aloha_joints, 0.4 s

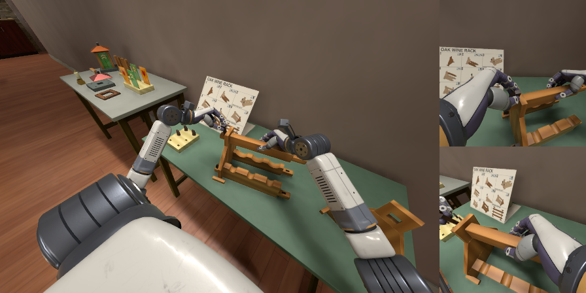R joints 54 -1 -53 80 45 -59 54, 576 212 989, -20 62 -75, 95 32 2, 23, tips 15 26 124, 20 64 126, 4 64 125, -13 63 122, -28 61 109. L joints 1 38 30 117 71 -68 26, 511 374 1045, 37 -62 -69, -93 -26 -26, 4, tips 16 -37 124, 24 -56 125, 7 -57 125, -10 -43 56, -22 -42 51. Torso joints 706. Base. Head 40 44. Camera 113 53 1421, 55 46 -69, 64 -77 0
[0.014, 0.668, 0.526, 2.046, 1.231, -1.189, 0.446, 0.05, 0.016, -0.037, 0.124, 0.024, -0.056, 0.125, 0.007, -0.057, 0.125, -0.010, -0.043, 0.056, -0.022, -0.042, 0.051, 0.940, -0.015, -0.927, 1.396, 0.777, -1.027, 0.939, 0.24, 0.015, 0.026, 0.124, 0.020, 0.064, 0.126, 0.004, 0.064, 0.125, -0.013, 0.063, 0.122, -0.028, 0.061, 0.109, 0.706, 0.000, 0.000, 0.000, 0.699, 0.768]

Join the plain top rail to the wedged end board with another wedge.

[0.157, 0.809, 0.377, 1.931, 1.244, -1.341, 0.636, 0.00, 0.018, -0.056, 0.117, 0.022, -0.047, 0.122, 0.006, -0.048, 0.121, -0.010, -0.043, 0.056, -0.022, -0.042, 0.051, 0.941, -0.016, -0.927, 1.394, 0.777, -1.027, 0.940, 0.08, 0.015, 0.058, 0.112, 0.020, 0.045, 0.119, 0.004, 0.056, 0.122, -0.012, 0.059, 0.121, -0.028, 0.058, 0.108, 0.706, 0.000, 0.000, 0.000, 0.698, 0.768]
